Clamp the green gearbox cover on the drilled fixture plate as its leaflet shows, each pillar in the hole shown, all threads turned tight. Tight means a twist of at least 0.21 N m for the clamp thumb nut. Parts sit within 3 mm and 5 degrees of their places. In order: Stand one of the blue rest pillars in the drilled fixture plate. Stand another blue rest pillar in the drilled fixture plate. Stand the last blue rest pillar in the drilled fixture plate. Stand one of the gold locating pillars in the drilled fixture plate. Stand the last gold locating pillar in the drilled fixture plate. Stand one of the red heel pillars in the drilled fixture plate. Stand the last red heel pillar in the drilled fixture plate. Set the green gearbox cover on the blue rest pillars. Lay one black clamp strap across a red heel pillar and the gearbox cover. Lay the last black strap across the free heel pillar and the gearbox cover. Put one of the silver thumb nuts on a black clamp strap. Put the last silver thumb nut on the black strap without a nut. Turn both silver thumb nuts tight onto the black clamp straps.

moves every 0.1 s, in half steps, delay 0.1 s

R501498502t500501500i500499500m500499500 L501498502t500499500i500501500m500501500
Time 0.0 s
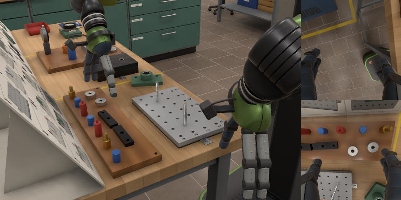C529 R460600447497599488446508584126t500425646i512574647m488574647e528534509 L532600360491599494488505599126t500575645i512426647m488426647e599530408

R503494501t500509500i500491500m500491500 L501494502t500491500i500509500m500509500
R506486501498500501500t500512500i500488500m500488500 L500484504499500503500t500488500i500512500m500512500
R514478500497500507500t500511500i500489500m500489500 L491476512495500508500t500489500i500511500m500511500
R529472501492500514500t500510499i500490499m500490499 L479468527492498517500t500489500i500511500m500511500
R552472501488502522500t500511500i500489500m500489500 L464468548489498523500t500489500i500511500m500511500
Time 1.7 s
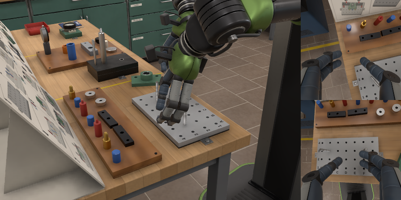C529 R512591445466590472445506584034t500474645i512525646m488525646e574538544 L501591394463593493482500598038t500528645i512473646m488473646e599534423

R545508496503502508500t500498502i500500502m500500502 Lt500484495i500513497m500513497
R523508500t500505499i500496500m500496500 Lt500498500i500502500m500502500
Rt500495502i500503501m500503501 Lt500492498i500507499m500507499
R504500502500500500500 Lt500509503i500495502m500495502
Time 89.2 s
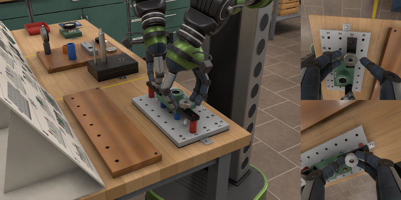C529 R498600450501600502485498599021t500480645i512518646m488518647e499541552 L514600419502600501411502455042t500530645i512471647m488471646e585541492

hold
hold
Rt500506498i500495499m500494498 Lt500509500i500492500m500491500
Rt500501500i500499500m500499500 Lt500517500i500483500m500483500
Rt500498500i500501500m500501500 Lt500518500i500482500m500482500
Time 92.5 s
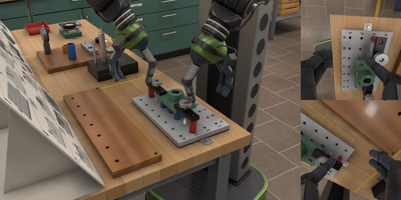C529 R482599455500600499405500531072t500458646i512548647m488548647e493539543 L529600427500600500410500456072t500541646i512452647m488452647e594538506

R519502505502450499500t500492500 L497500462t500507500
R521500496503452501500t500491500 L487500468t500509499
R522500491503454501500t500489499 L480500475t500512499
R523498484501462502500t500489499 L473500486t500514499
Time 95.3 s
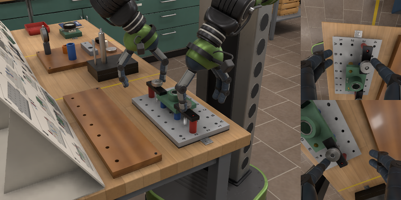C529 R489600452500600500401500489086t500445645i512548647m488548647e492537534 L524600420501600500411500455086t500555645i512452647m488452647e589539499

R502498468t500502500 L485498537t500500499
R493498469t500504501 L497498537t500497500
R485498469t500506501 L503498536t500495501
R478498476t500507501 L512500530t500493501
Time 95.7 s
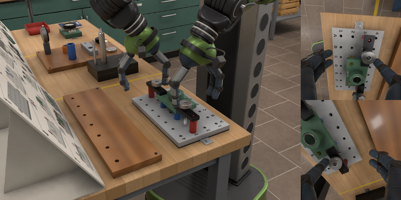C529 R489600446500600500401500489088t500443645i512548647m488548647e491535529 L522600426501600500411500455089t500558644i512452647m488452647e592539500

R473500486t500509501 L519500523t500492501
R472500501t500509501 L525500513t500491501
R472500512t500509500 L529500505t500490501
R478500525t500508500 L530500491t500490501
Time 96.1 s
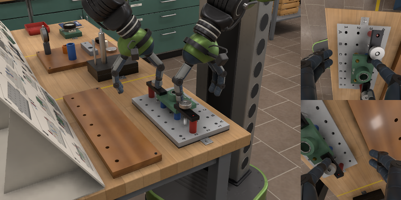C529 R485600443500600500401500490082t500448646i512548647m488548647e490533525 L525601430500600500410500456085t500554645i512452647m488452647e595538504

R484502536t500506500 L530500479t500492501
R493502538 L524498474t500495501
Rt500498500 L515500479t500500501
R501500513t500495500 Lt500503500
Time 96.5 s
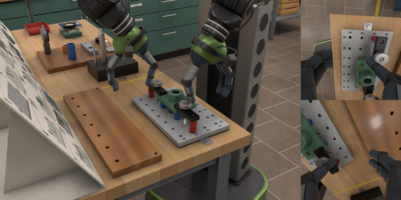C529 R482600448500600499400500490072t500459646i512548647m488548647e489534528 L529600428500600500410500456073t500542646i512452647m488452647e594538506

Rt500493500 Lt500505500
Rt500492500 Lt500507500
Rt500490500 Lt500508500
Rt500489499 Lt500510499
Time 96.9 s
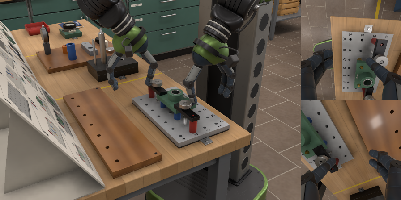C529 R482600448500600500401500490073t500458646i512548647m488548647e489535529 L529601427500600500410500456073t500542646i512452647m488452647e594538506

Rt500488499 Lt500511499
Rt500487499 Lt500512499
Rt500487499 Lt500513499
R508502514t500486499 L499498487t500513499
R511502526t500485499 L500498474t500514499
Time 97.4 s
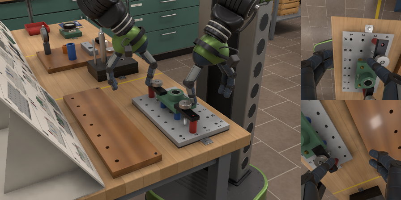C529 R481600448500600500401500490074t500456645i512548647m488548647e489535529 L530601427501600500410501456075t500544646i512452647m488452647e594538506

R518502536t500484499 L496498463t500515498
R525502536t500482498 L489498460t500516498
R532502525t500481498 L481498465t500518498
R535502511t500481498 L473498475t500520498
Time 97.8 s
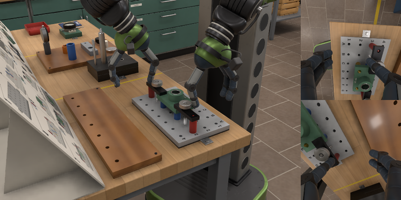C529 R483600453500600500401500489078t500453645i512548647m488548647e490536533 L530601422501600500410501455074t500542645i512452647m488452647e591538504

R531500497t500487498 L467498488t500520498
R525500491t500497500 L466498502
R518498484t500509502 L470498516t500502500
R514498477t500513502 L476498526t500490502
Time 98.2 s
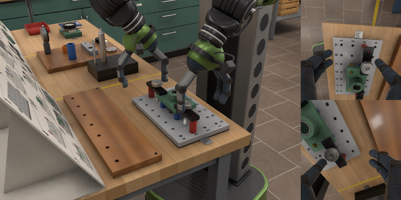C529 R488600452500600500401500489093t500438644i512548647m488548647e492537534 L525601420501600500411501455094t500563643i512452647m488452647e589539499

R508496471t500511501 L485498533t500487502
R501498467t500507500 L492498536
R490498464t500507500 L499500536t500492501
R480498468t500509501 L508500535t500491501
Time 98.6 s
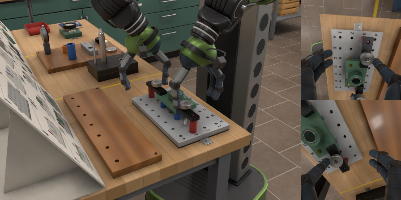C529 R490600448500600500401500489086t500445645i512548647m488548647e492535530 L522600425500600499411500455087t500556645i512452647m488452647e591539500

R473498479t500510501 L516500530t500489501
R470498493t500510501 L525500525t500489501
R471498506t500509500 L529500513t500488500
R473498517 L532500502t500489500
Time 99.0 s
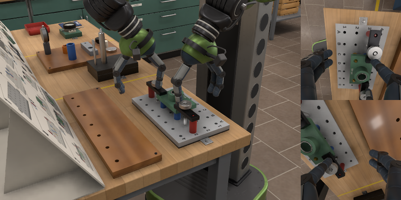C529 R486600443500600500401500490080t500451646i512548647m488548647e490533525 L524601430500600500410500456082t500551646i512452647m488452647e595538503

R481500526 L529498487
R485500537 L526498477
R493500542t500498500 L519498470t500501500
R501500544t500495500 L512498467t500504500
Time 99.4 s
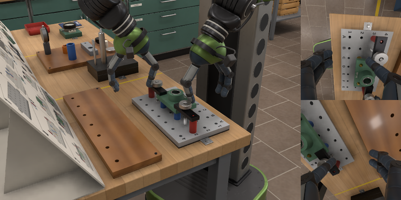C529 R482600447500600500400500490072t500459645i512548647m488548647e489534527 L528601428500600500410500456072t500541645i512452647m488452647e595538506

R515500543t500493500 L503498463t500506500
R524502539t500491500 L496498463t500508500
R535502530t500489500 L485498469t500511500
R540502515t500488500 L478498476t500513500
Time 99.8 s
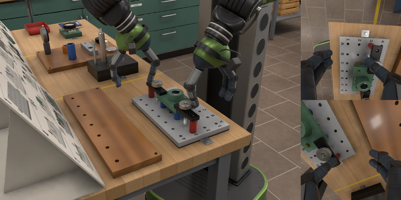C529 R484600454500600500401500489073t500458645i512548647m488548647e491536533 L529601422501600500410501456071t500539645i512452647m488452647e591539503

R536500494t500489500 L469500488t500515500
R525500475t500495500 L465500501t500515500
R509498461t500501500 L466500521t500511499
R496498455t500504500 L474498537t500506499
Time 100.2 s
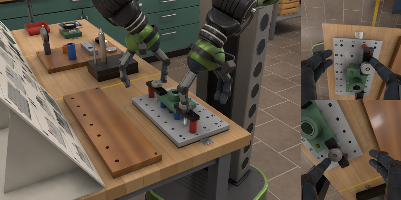C529 R490600452500600500401500489084t500447646i512548647m488548647e492537534 L525601420500600500411500455084t500553645i512452647m488452647e589539499

R481496455 L487496551t500501500
R471496457t500507500 L500498554t500498500
R463496471t500510501 L514500550t500495501
R460498489t500511501 L523500540t500492501
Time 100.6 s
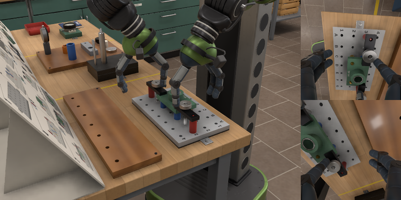C529 R487600444500600500401500489086t500445645i512548647m488548647e491534526 L522600427501600500410500455090t500559645i512452647m488452647e592539501

R466500514t500509501 L529498520t500491501
R478500533t500501500 L532498502t500491501
R492498545t500497500 L530498479t500494500
R507498552 L523500462t500496500
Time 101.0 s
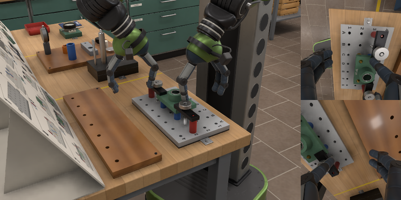C529 R482600446500600500401500489076t500455646i512548647m488548647e489533525 L527601430500600500410500456080t500549646i512452647m488452647e596537506

R521500553t500494500 L512498448
R532502548t500492499 L501498441
R539502532t500488499 L488498446t500507500
R541502517t500486499 L476500458t500511500
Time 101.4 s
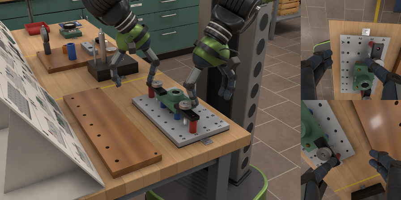C529 R484600454500600500401500490073t500458646i512548647m488548647e491536533 L529600423500600500410500456069t500538645i512452647m488452647e592538504

R532500492t500491499 L468500480t500513500
R522500475t500499500 L465500501t500512500
R508498460t500503501 L471498525t500506500
R497498453t500504501 L477496543t500500499
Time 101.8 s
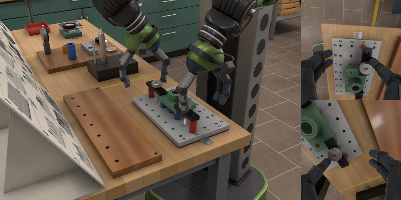C529 R490600452500600500401500489084t500447645i512548647m488548647e492537535 L524601419501600500410501455083t500551646i512452647m488452647e589540499

R482496452t500504501 L491498553t500497500
R472496454t500507501 L503500557t500495500
R463498471t500510501 L516500552t500492501
R460498489t500511500 L526500545t500489501
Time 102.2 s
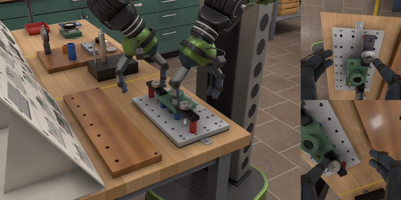C529 R487600444500600500401500489085t500446646i512548647m488548647e491534526 L522600427500600500411500455088t500557645i512452647m488452647e592539501

R471498499t500508500 L532500525t500488501
R489498497t500501500 L535500504t500489501
R515498493t500497500 L530498479t500498500
R535500492 L523498462t500503500
